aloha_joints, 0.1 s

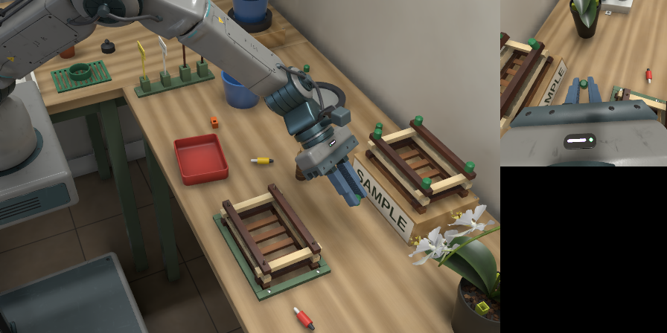R joints 45 49 24 93 -99 41 -64, 610 -426 117, 27 -69 -67, -93 -37 0, 15. Torso joints 538. Base. Camera 129 -933 828, 34 64 -69, 89 -46 1
[0.790, 0.850, 0.413, 1.615, -1.735, 0.720, -1.113, 0.14, 0.538, 0.000, 0.000, 0.000]

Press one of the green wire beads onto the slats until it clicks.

[0.748, 0.769, 0.429, 1.772, -1.708, 0.822, -0.975, 0.00, 0.539, 0.000, 0.000, 0.000]
